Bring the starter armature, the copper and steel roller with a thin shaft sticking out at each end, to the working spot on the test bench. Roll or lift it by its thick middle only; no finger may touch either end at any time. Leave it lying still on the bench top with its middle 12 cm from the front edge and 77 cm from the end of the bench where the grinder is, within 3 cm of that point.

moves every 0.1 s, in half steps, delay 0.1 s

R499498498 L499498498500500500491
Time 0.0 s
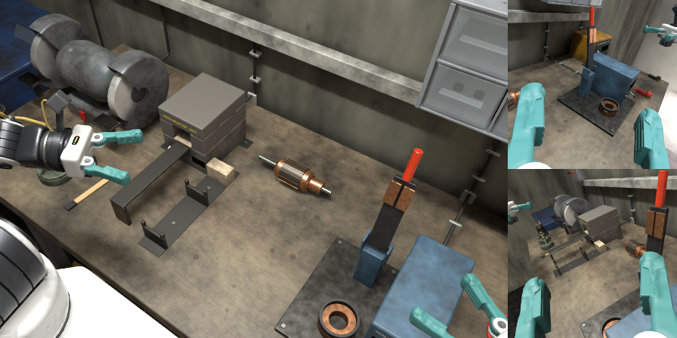C549 R555630314448507585585503552072e548559248 L453631370600507495494502400072e386561332

L510502505503500503500
L527506515507502508500
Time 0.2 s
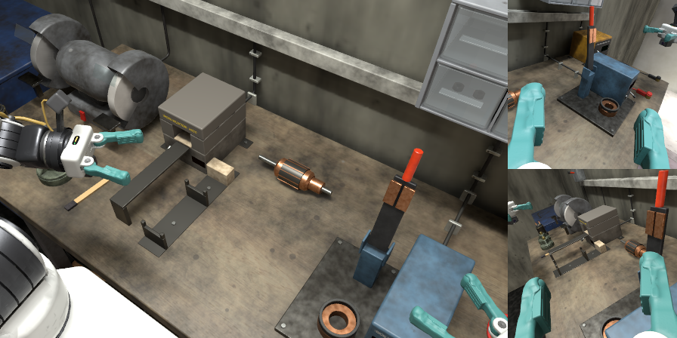C549 R555630314448507585585503552072e547559248 L453631370600507495495502400072e386561332

L547514529513504512500
L564522540518506519500
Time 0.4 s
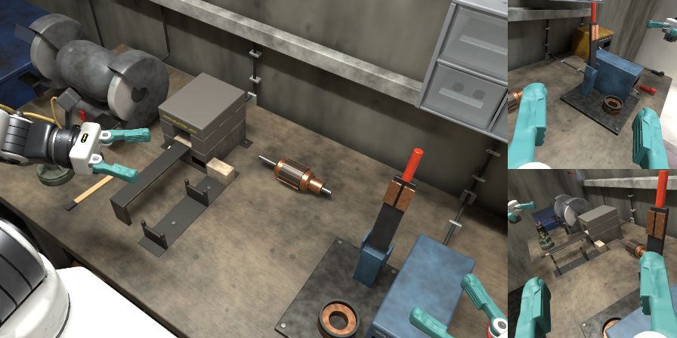C549 R555630314448507585586503552072e547559248 L457632372599511494493505400063e387561334

L578530547522506524500
L581536548524506523500
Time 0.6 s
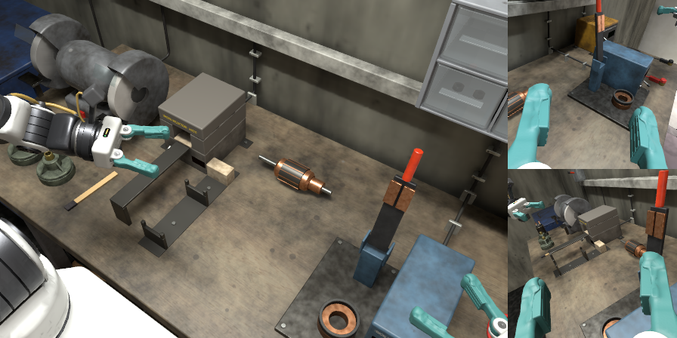C549 R555630314448507585586503552072e547559248 L464635377598518492490512401063e389562338

L581540548526506524500
L579544549525506525500
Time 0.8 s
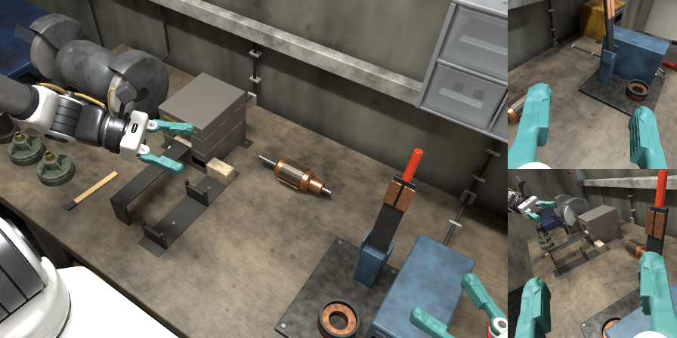C549 R556630314448507585586503552072e547559248 L473639382596527491486519403063e393564344

L576546548525506525500
L578550547525506525500
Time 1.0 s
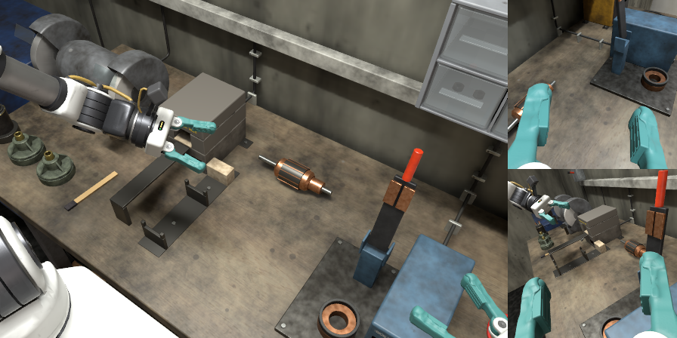C549 R555630314448507585586503552072e547559248 L482644387593536491481526405063e397566350

L575554546526504524500
L573556545526504524500
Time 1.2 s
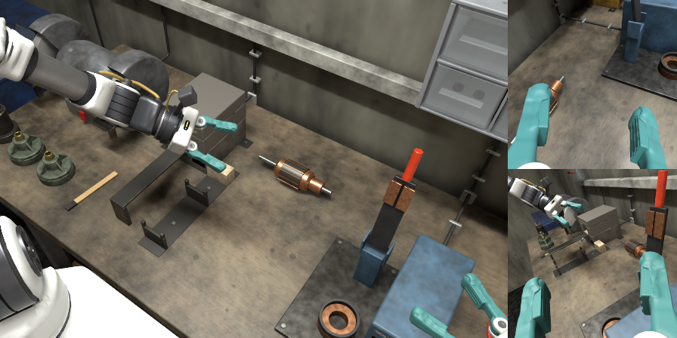C549 R556630314448507585586503552072e547559248 L490649392589544492476532408063e403569356

L569560546527506526500
L568564544525506527500
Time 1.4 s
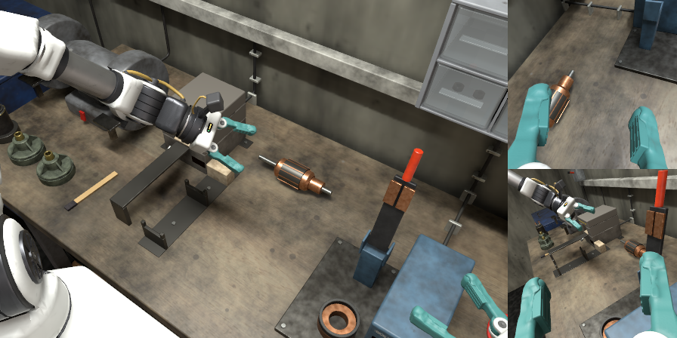C549 R556630314448507585586503552072e547559248 L498656397585552494471538412063e410573361

L566566543525506525500
L563568542526506524500
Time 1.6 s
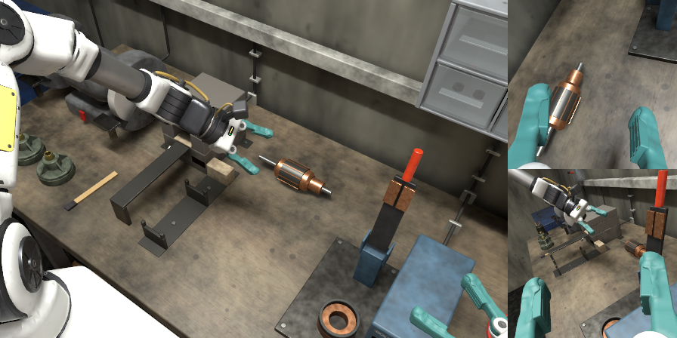C549 R556630314448507585586503552072e547559248 L505663402580560497465542417063e419576365

L558570540526504524500
L552572536524504523500
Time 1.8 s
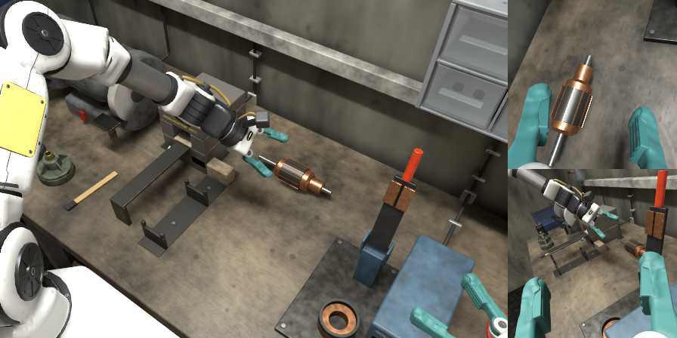C549 R556630314448507585586503552072e547559248 L512670407575567500459547422063e428580368

L540562527520504518500
L528548517512502510500
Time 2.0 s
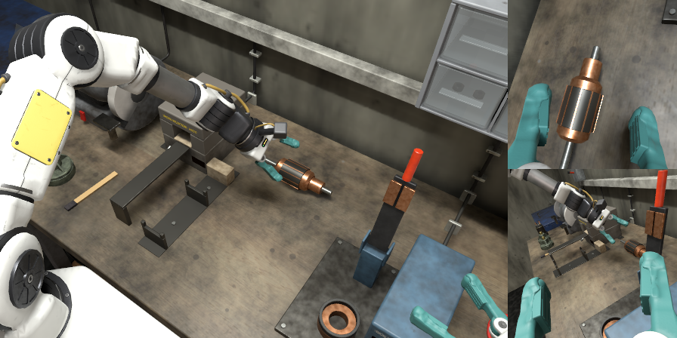C549 R556630314448507585586503552072e547559248 L517678410569572504453549426063e437585369

L512528510
hold
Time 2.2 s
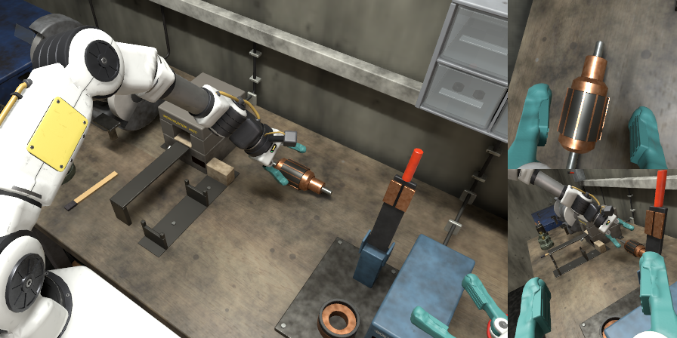C549 R556630314448507585586503552072e547559248 L520682412567574506452550428063e442589370

L498500501501500502500
L497498499501500502500
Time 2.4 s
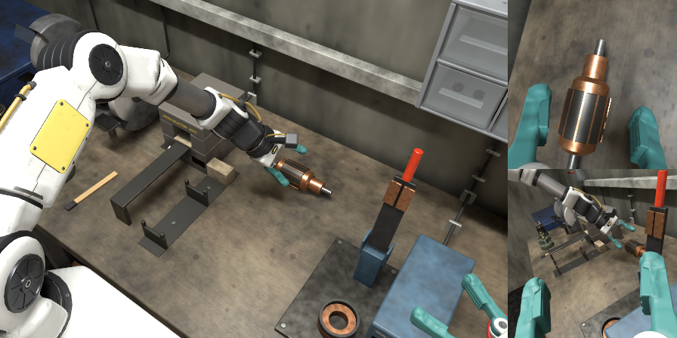C549 R556630314448507585586503552072e547559248 L520683412567574506452550428063e443590370

hold
hold
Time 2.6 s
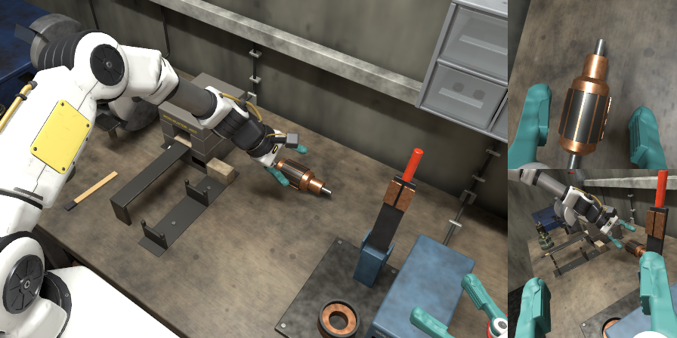C549 R556630314448507585586503552072e547559248 L520683412567574506451550428063e444590370

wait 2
L495496498
hold
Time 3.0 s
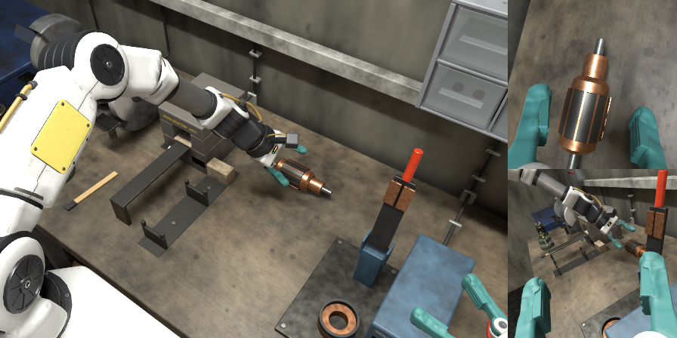C549 R556630314448507585585503552072e547559248 L520683412567574507451550428063e444590370

hold
hold
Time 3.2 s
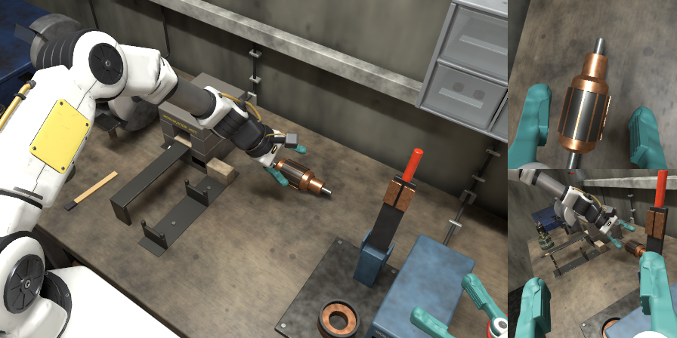C549 R556630314448507585585503552072e547559248 L520683412567574507451550428063e443590370

L499514509503498503500
L498532518505494509500
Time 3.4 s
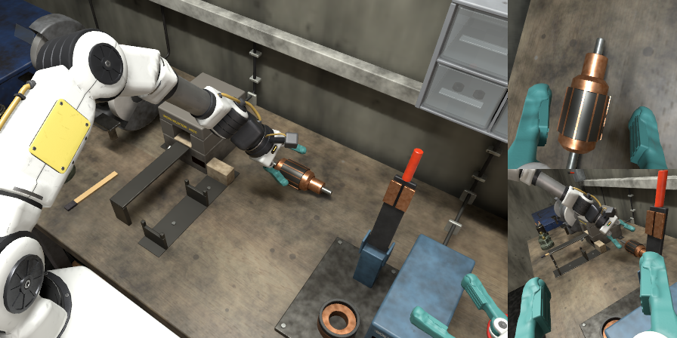C549 R556630314448507585585503552072e547559248 L520683412566574507451550428063e443590370

L503548525509492512500
L506554528509492514500
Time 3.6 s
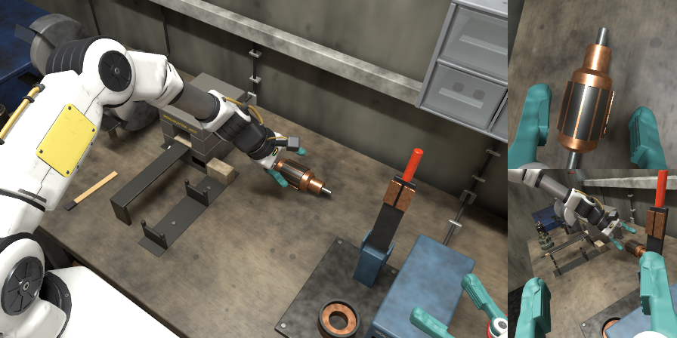C549 R556630314448507585586503552072e547559248 L520687415563577510451550428063e446592370

L509548524508494510500
L509538518504496505500
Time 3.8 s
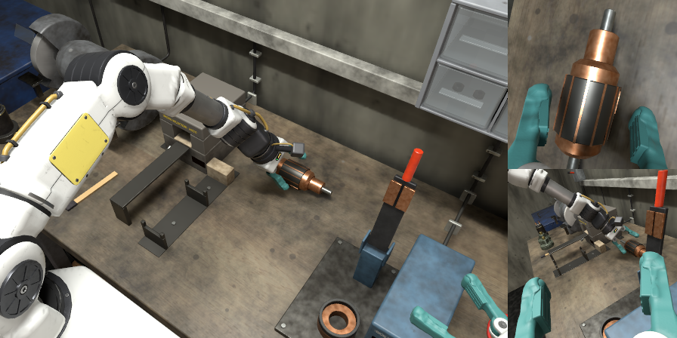C549 R556630314448507585586503552072e547559248 L521693418560579514451550429063e450596369

L506528515
L504518509
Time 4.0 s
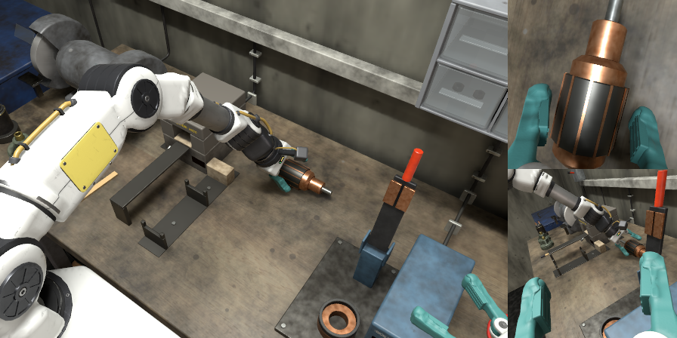C549 R556630314448507585586503552072e547559248 L522697419558580515451550428063e453601369

L500508504
L500502500
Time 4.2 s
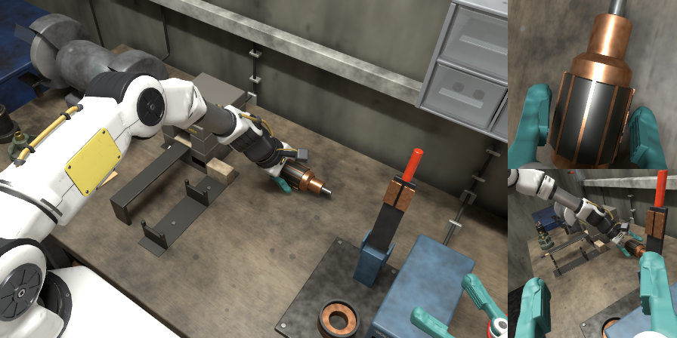C549 R556630314448507585586503552072e547559248 L522699420558580515451549428063e454604368

hold
hold
L497498499502500499480
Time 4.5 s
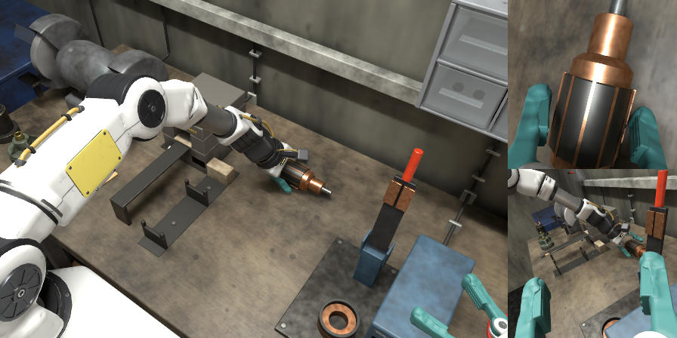C549 R556630314448507585586503552072e547559248 L523699421558580515451550428063e455605368

hold
hold
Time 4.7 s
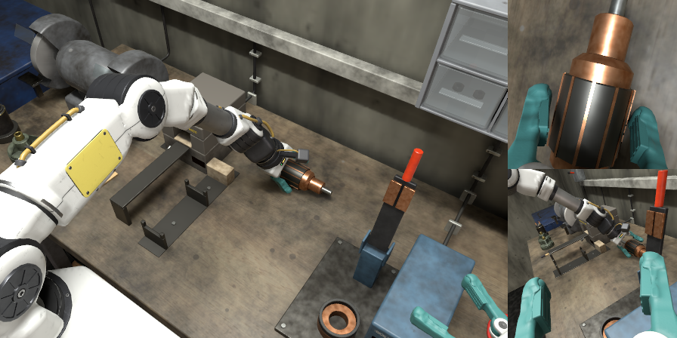C549 R556630314448507585585503552072e547559248 L523699421558580516451550429063e454605368

hold
hold
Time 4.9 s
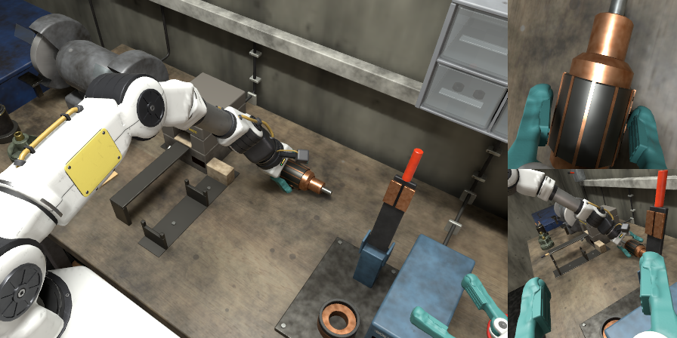C549 R556630314448507585585503552072e547559248 L523699421559580516451550429054e454605369

hold
L497494497
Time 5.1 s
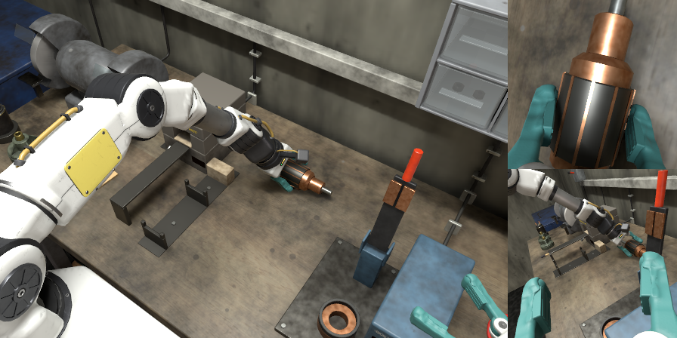C549 R556630314448507585585503552072e547559248 L523699421559579516451550429054e454605369

L499482492
L497466480
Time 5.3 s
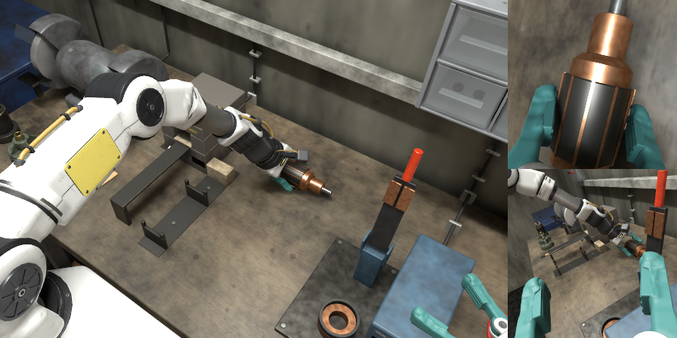C549 R556630314448507585585503552072e547559248 L522699420558580516451550429053e454604369

L488454457500500500500
L470448432
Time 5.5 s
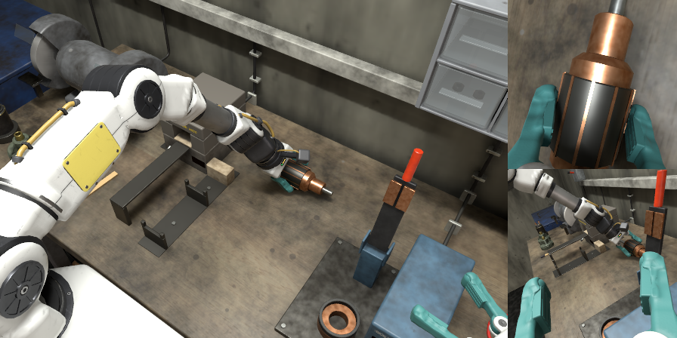C549 R556630315448507585585504552072e547559248 L522697418558580516451550428053e454601369

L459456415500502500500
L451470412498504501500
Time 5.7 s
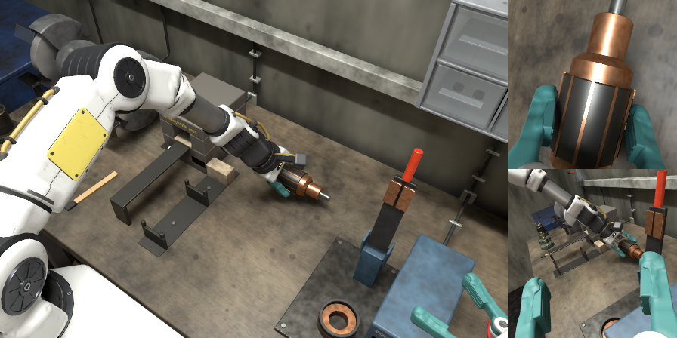C549 R556630314448506585585503552072e547559248 L519692410557580516451550428053e449594369

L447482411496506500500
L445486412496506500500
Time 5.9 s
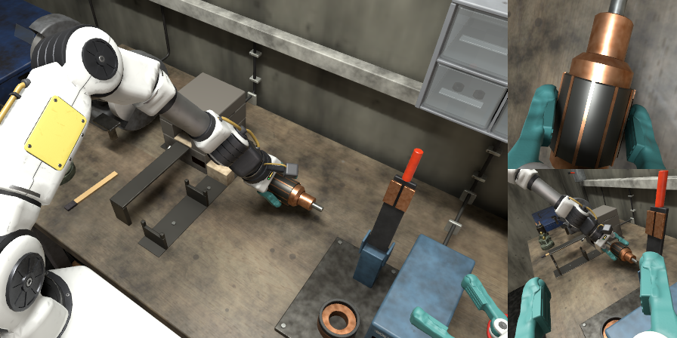C549 R556630314448506585585503552072e547559248 L514691401557581514449548429053e442589370

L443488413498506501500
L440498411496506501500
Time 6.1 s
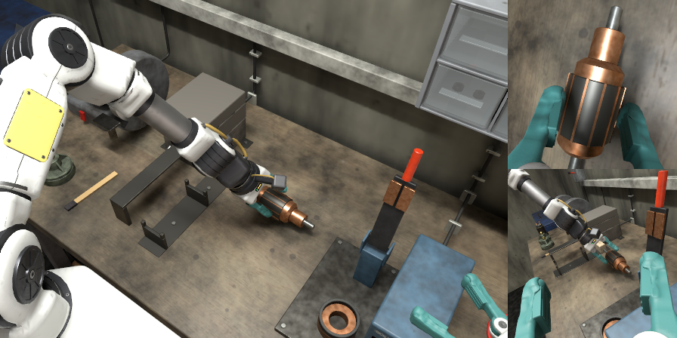C549 R556630314448506585585503552072e547559248 L508689392557581513448548429043e433587370

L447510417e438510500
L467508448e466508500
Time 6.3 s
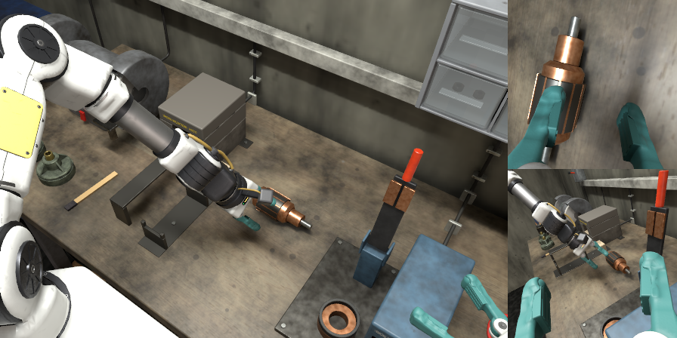C549 R556630314448506585585503552072e547559248 L502689383557581511446547430043e424587371

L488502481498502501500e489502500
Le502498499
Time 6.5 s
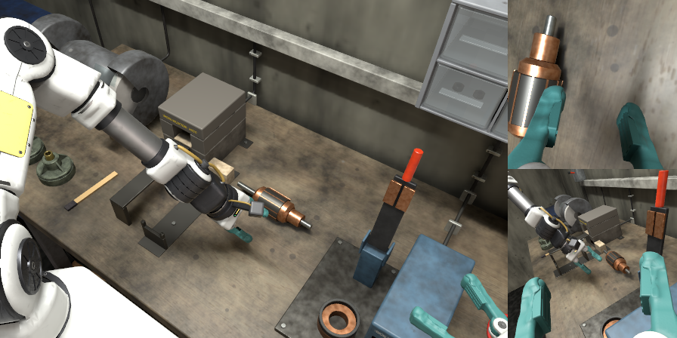C549 R555630314448507585585503552072e547559248 L500690379557581511446547430043e420588371

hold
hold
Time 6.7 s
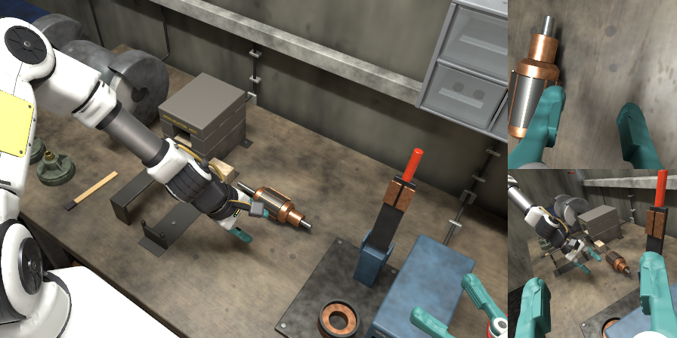C549 R556630314448507585585503552072e547559248 L500690379557582510446546430043e420588371

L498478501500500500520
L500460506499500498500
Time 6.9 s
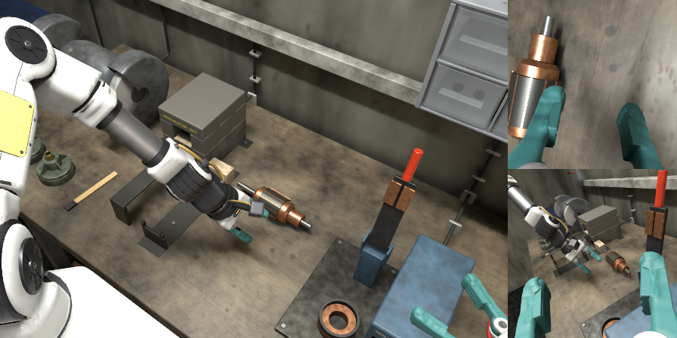C549 R556630314448507585585503552072e547559248 L500690379557582510446546430043e420588371

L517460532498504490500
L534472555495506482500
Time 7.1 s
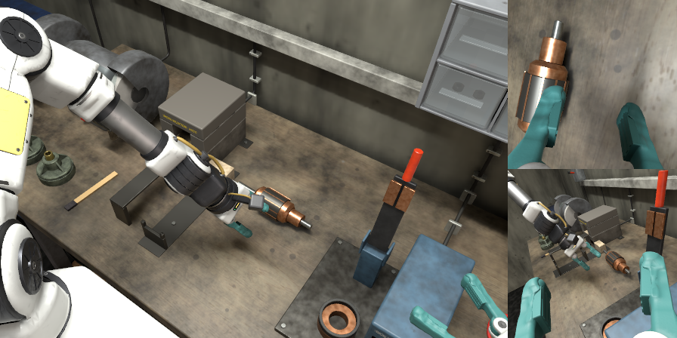C549 R556630314448507585585503552072e547559248 L500685380558581509446546430043e420584369

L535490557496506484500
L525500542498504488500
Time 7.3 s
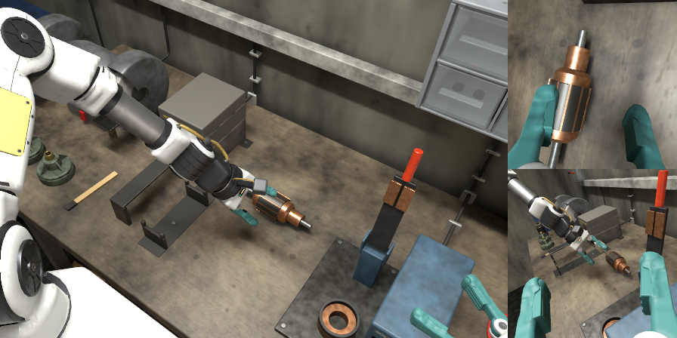C549 R556630314448507585586503552072e547559248 L504683387563577506447549430062e421584369

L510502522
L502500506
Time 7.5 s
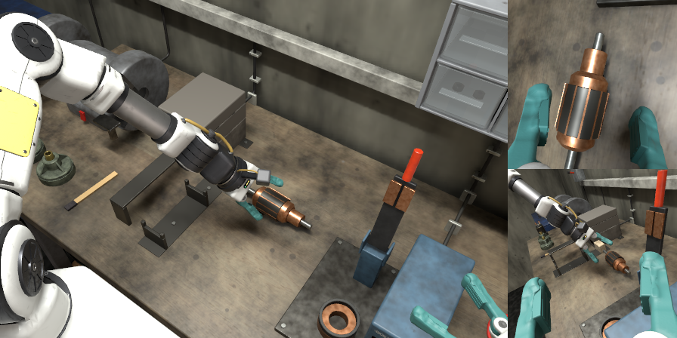C549 R556630314448507585586503552072e547559248 L507684391566575505448550431063e423586370

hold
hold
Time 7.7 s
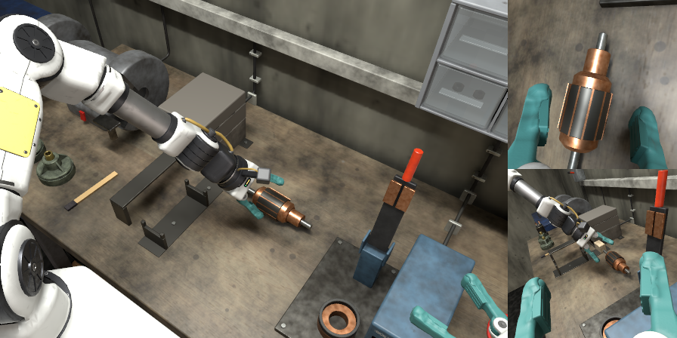C549 R556630314448507585585503552072e547559248 L507684391566575505448550431063e423587371

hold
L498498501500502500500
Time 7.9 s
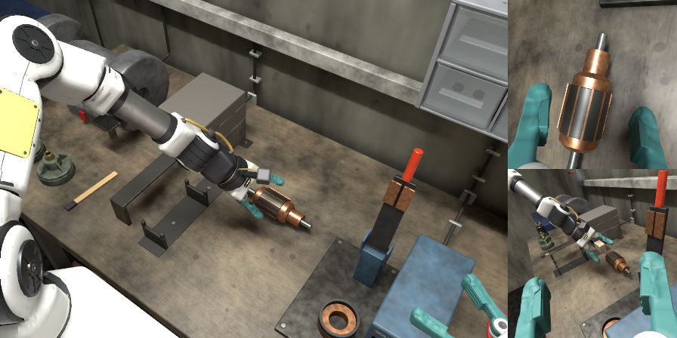C549 R556630314448507585586503552072e547559248 L507684391566575505448550431063e423587371

L501498502497500503500
L505494507495498508500
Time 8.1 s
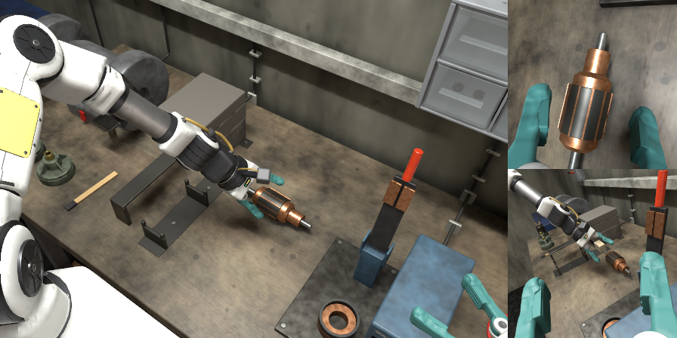C549 R556630314448507585585503552072e547559248 L507684391566575504448550431063e423587371

L508498514492498514500
L508508521492498518500
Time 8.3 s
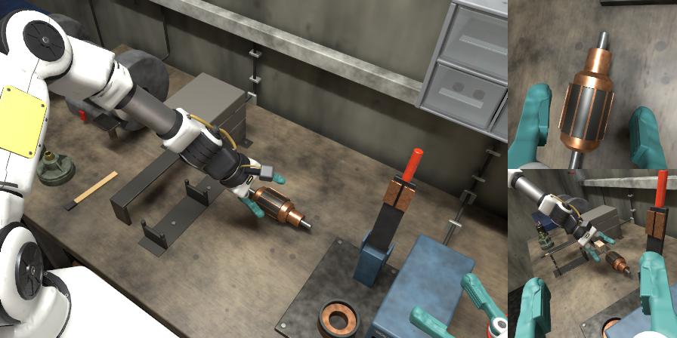C549 R555630314448507585586503552072e547559248 L508684392563578503447546429063e427585370

L508520521490496519500
L504528516491496521500
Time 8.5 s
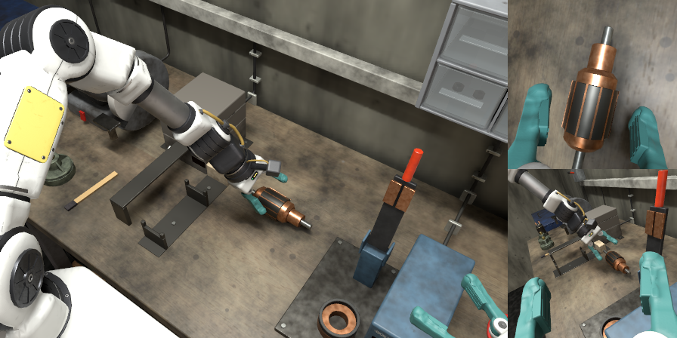C549 R556630314448507585586503552072e547559248 L509685395558582501444540427063e435582368

L500534511491496521500
L498536507491496521500e578516479
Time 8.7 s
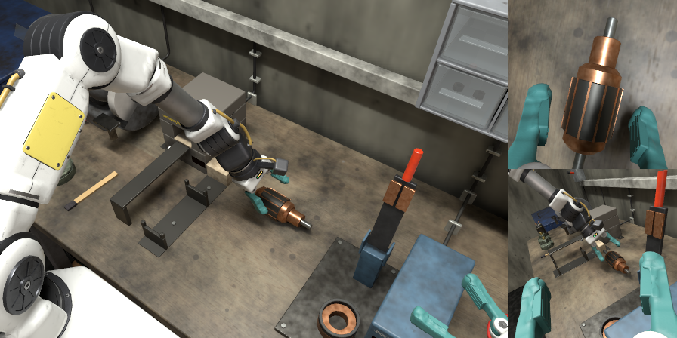C549 R556630314448507585586503552072e547559248 L509689396552586498443533425063e443582367

L500534504491496516500
L502532506
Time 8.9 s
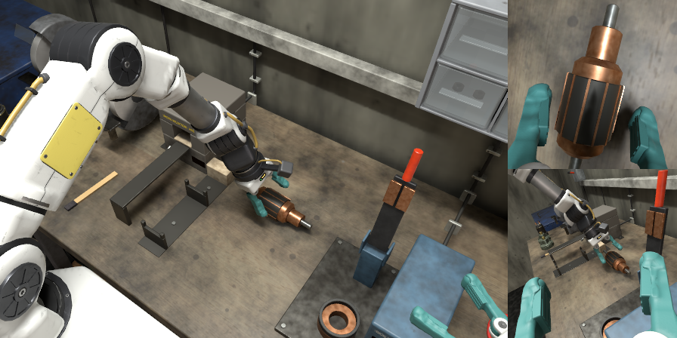C549 R556630314448507585586503552072e547559248 L509693397546589496442526423063e451584365

L500532506
L500526506
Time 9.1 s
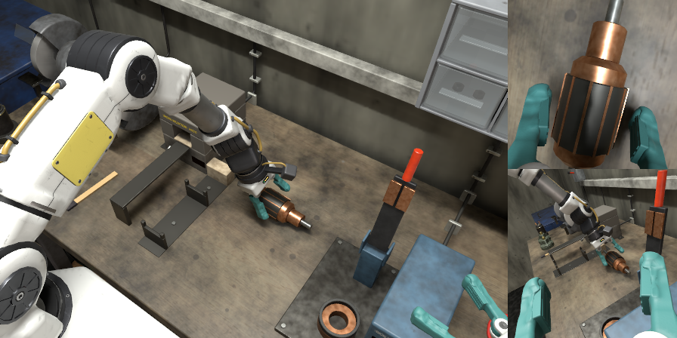C549 R556630314448507585586503552072e547559248 L510696398544590495442524422063e455586364

L499516503
L498506501
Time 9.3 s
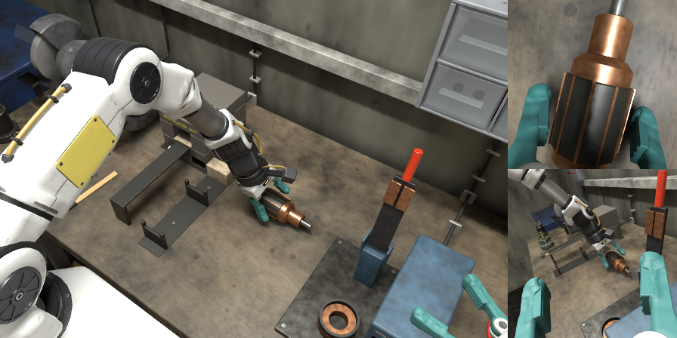C549 R556630314448507585586503552072e547559248 L510699398544590495442524422063e456589365

hold
hold
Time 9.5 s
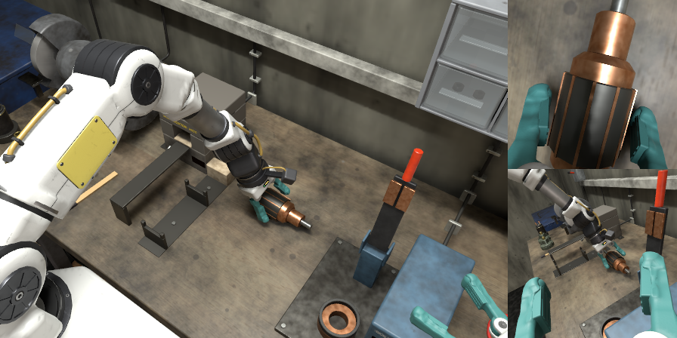C549 R556630314448507585586503552072e547559248 L510699399544590495442524422063e456590365

hold
L497498499501500502480
hold
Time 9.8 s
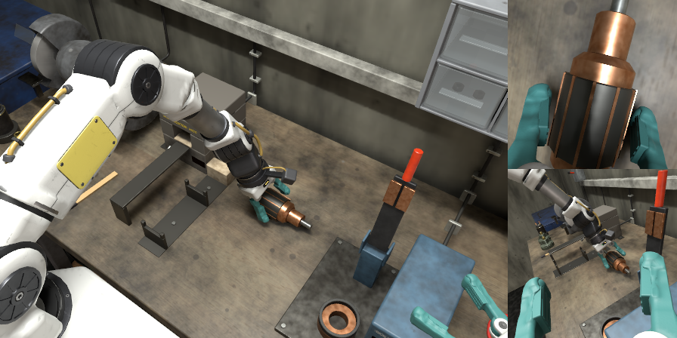C549 R556630314448507585585503552072e547559248 L510699399544590495442524422063e456590365

hold
hold
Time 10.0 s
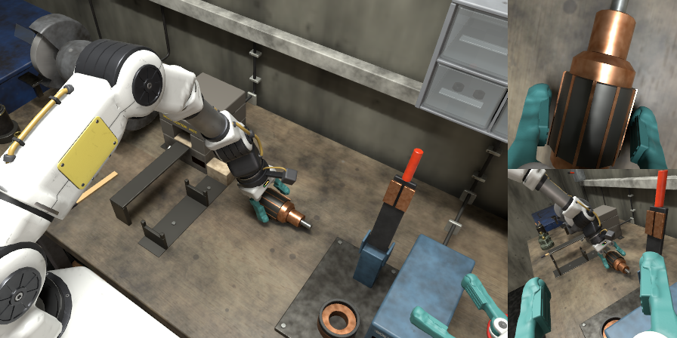C549 R556630314448507585585503552072e547559248 L510699399543590495442524422061e456590365

hold
hold
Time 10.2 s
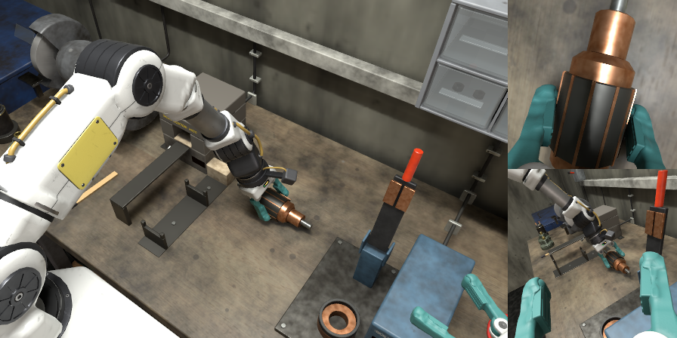C549 R556630314448507585585503552072e547559248 L510699399543590495441524422054e456590365

L499490496
L495474491
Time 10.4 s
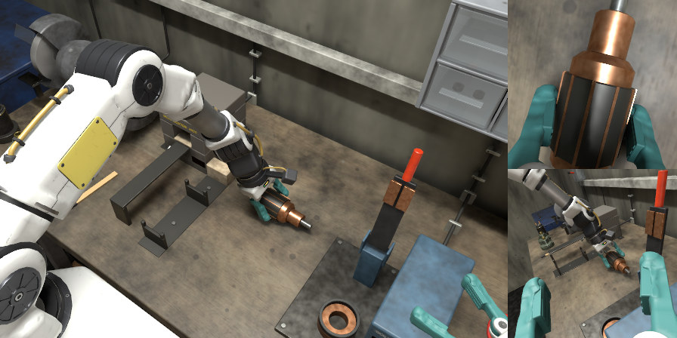C549 R556630314448507585585503552072e547559248 L510699399543590495442524422054e456590365

L484458476501500497500
L470452456504500494500
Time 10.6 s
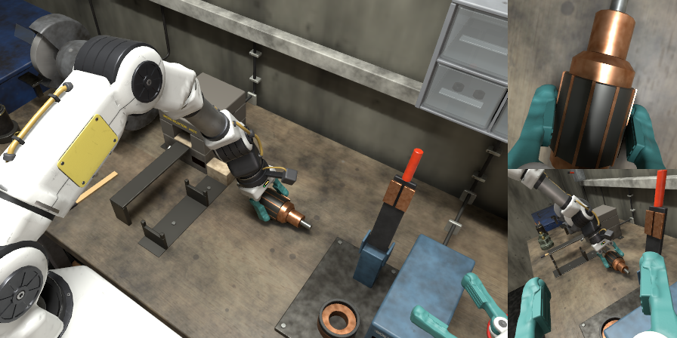C549 R556630314448507585585504552072e547559248 L510698398543590495441524422054e456589364

L456452435506502493500
L447464424508502493500
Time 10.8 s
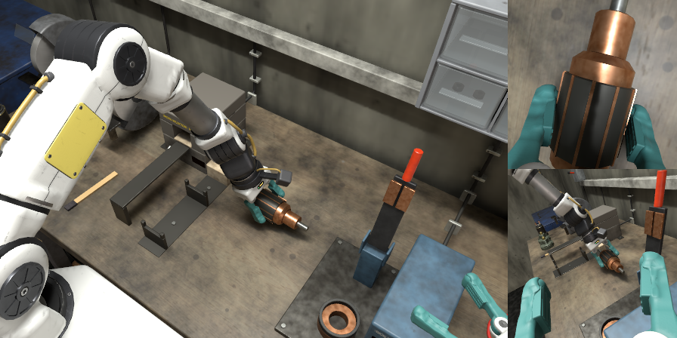C549 R556630314448507585585503552072e547559248 L506694392544590497442526423054e452583364

L445478418510502492500
L446490416509504490500
